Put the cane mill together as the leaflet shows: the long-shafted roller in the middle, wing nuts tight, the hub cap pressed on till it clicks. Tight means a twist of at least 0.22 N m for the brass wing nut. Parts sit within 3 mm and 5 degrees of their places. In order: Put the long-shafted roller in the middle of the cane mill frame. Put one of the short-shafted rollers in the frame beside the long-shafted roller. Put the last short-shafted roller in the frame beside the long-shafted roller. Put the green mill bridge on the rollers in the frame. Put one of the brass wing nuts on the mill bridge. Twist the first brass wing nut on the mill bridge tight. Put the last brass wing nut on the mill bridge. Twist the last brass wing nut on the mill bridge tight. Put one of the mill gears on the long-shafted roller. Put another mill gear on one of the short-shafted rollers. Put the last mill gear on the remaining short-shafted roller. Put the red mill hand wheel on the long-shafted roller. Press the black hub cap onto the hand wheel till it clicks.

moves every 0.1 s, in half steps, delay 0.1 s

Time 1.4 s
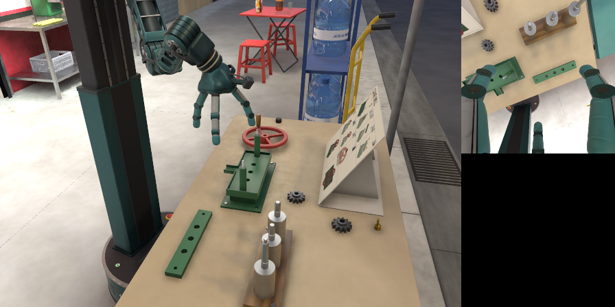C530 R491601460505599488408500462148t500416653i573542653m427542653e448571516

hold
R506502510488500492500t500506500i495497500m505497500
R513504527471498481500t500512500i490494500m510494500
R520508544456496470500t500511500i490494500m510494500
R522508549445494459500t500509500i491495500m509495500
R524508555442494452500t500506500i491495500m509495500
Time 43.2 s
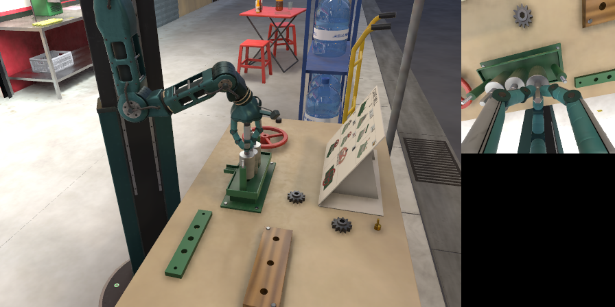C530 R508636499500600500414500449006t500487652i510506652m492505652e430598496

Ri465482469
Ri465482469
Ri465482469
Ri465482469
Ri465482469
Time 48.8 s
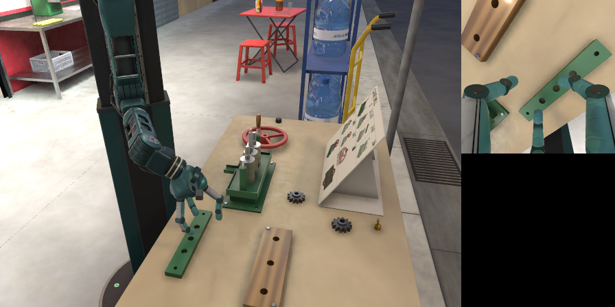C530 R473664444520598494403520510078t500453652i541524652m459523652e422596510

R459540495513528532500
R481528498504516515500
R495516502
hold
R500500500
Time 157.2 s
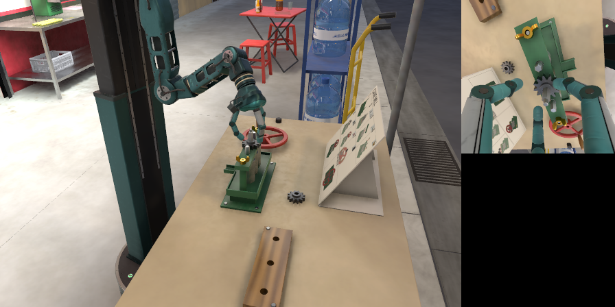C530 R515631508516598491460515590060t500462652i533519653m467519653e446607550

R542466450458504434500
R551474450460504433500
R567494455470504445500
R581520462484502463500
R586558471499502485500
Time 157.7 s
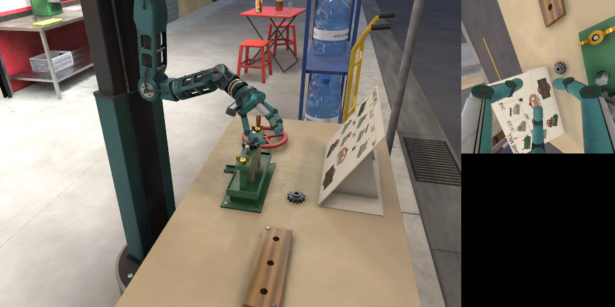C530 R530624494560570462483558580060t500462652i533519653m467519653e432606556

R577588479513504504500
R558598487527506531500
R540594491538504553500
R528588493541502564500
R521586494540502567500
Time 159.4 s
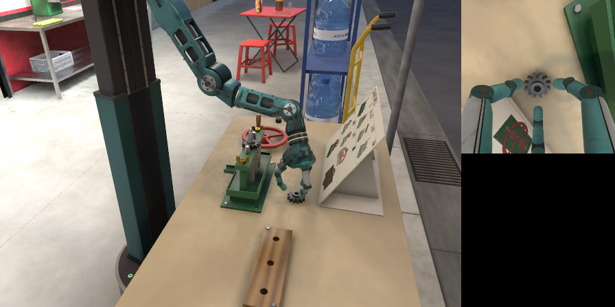C530 R548670489500600500470500596060t500462652i533519653m467519653e485594532

R504532500
R504536500499500498500
R503528501
R501516502
R500504500
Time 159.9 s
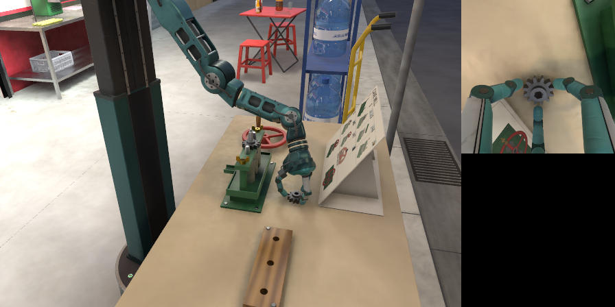C530 R548677489500600500470500596060t500462652i533519653m467519653e488591531

hold
hold
Rt500502500i497498500m503498500
Rt500505500i495497500m505497500
hold
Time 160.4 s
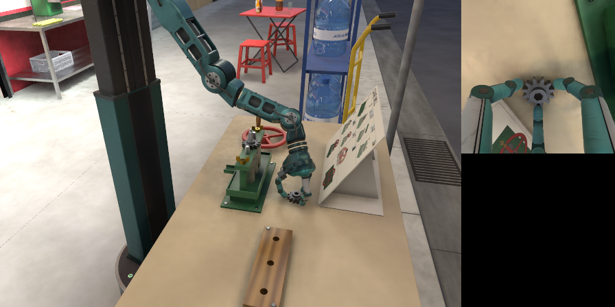C530 R548677489501600500470500596059t500462652i532519653m467519653e488591531

Rt500505500i495497500m505497500
R500500500t500505500i501500500m505497500
Rt500505500
Rt500502499i495497498m504498498
Rt500507497i488493496m510494496
Rt500512495i482490493m516491493
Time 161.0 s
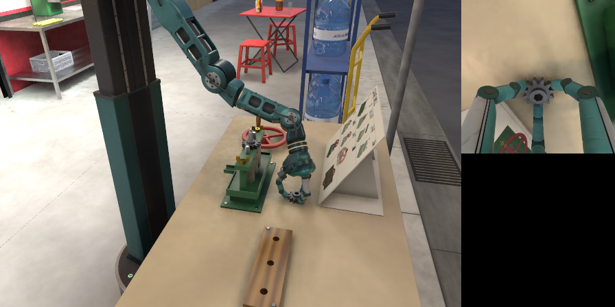C530 R548677489501600500470500596047t500469653i529517652m473516653e488591531

Rt500513496m517490493
Rt500512496
Rm516491493
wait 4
R500498500
hold
hold
R499482503500498500500
R496466506500496500500m515490493
R491452518500492500500m515490493
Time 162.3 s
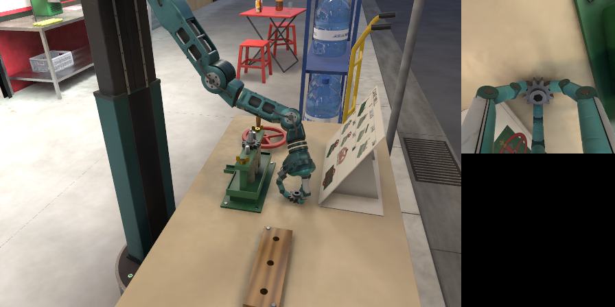C530 R548676489500600500470500595043t500470652i526515652m474515652e487592531

R486440534500488500500m515490493
R481420552500484500500m515489493
R478404563500480500500m515489493
R474396569500478500500m515489493
R470396571501478502500m515489493
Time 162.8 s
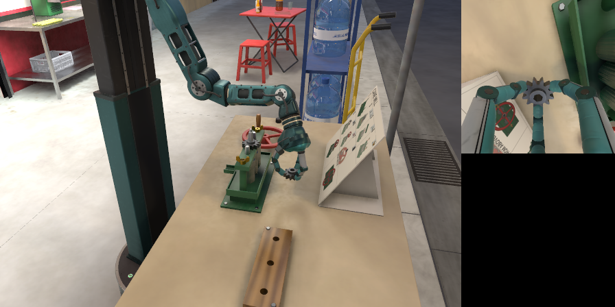C530 R544658500501600499459501591043t500470652i526515652m475515652e475600539

R464398572501476502500m515489493
R454404570503474501500m514489493
R436422563503472501500m514489493
R418442555501470502500m514489493
R411472538501472502500m514489493
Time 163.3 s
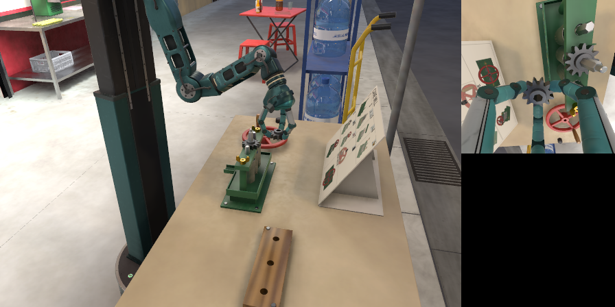C530 R533632518502600500439501579043t500470652i526515652m475515652e464604546

R417496521501478502500m514489493
R445510510502486504500m514488493
R475514504501490502500m514488493
R493512499m514488493
Rm514488493
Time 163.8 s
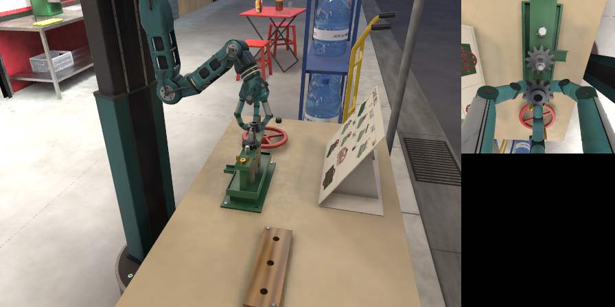C530 R516631524501600500426501567043t500470652i526515652m475515652e448607550

R500500500m514488493
Rm514488493
Rm514488493
R500498500m514488493
Rm514488493
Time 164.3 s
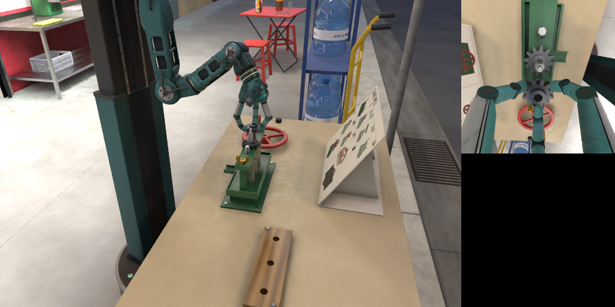C530 R516631524501600500425500566043t500470652i526515652m475515652e447607550

Ri485492494m514488493
Rm514488493
R502500499m514487494
R503502501500498500500m514487494
R503506501m514487493
R500510500i486492495m514487493
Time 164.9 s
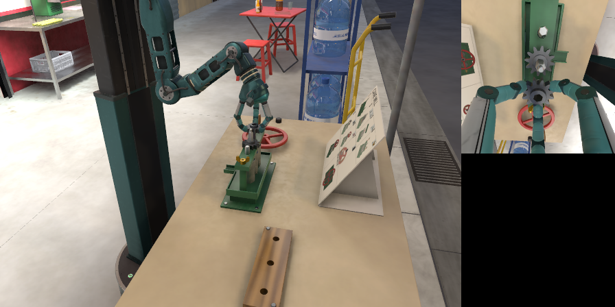C530 R516632524501600500425500566043t500470652i526515652m474515652e447607550

R500510500m514487493
R500510500m514487493
R500510500m514487493
R500512500m513487493
R500514500m513487494
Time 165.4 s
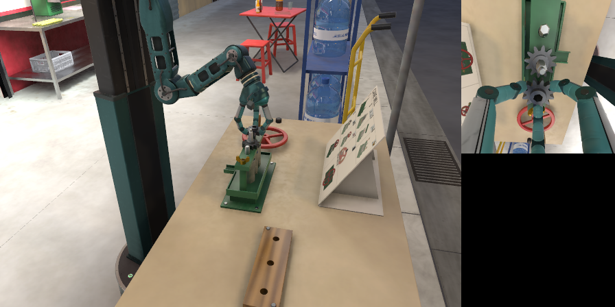C530 R516634524501600500425500566043t500470652i526515652m475515652e446607551

R501512497m513487494
R501510497m513487493
R500510500m513487493
R500510500m513487493
R501512497m513487493
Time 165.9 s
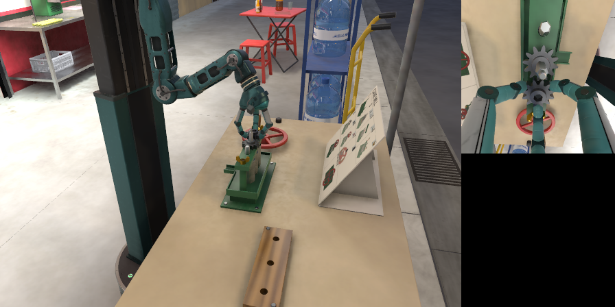C530 R516638524500600500425500566043t500470652i526515652m474515652e444607551

R501512497m513487493
R500510500m513487493
R500510500m513487493
Rm513487493
Rm513487494
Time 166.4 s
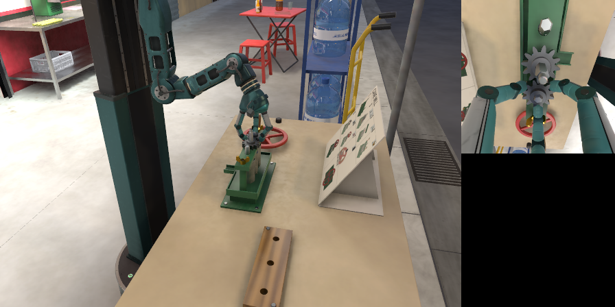C530 R516640524501600500425501566043t500470652i526515652m475515652e443607551

R502500499t499512496i487493495m513487494
Rm513487493
Rm513487493
Rm513487493
Rm513487493
Rm513487493
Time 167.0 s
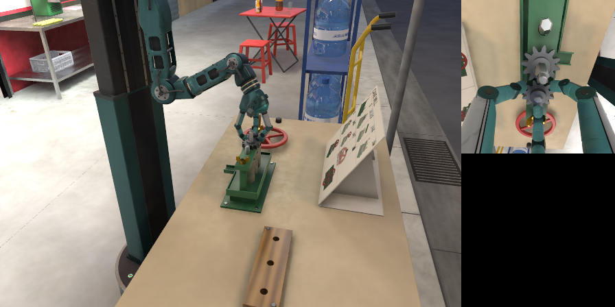C530 R516640524501600500425500566043t500471652i526515652m475515652e443607551

Rt500506498i493496498m507493497
R499500498t500499500i499500500m501500500
R499498498i501500500m499500500
Rt500499500i501501500m499501500
R502498499t500498500i502501500m499501500
Rt500498500i502501500m498501500
Rt500498500
Rt500499500
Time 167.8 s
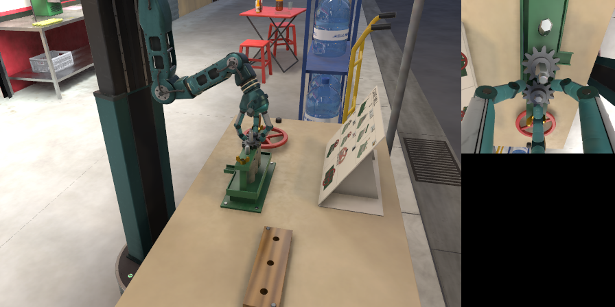C530 R516640524500600500425500566050t500467652i529517652m471517652e443607551

R500500500
R500488500t500497500i503502500m497502500
R500468500t500496500i504502500m496502500
R505452502496500493500
R513450504490500480500
R525450510483500462500
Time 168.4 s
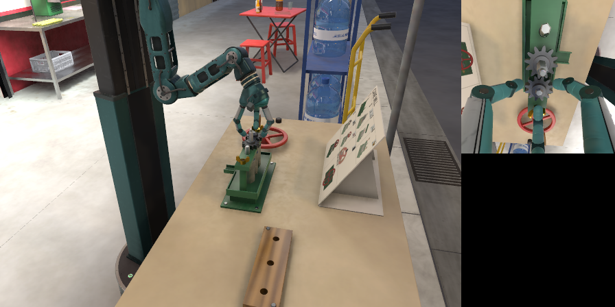C530 R517634524503600499425503566058t500463652i533519652m467519652e445607551

R538442513478500442500
R547434514475500432500
R555430515476500429500
R559432515484496436500t500499500
R556442514496494451500
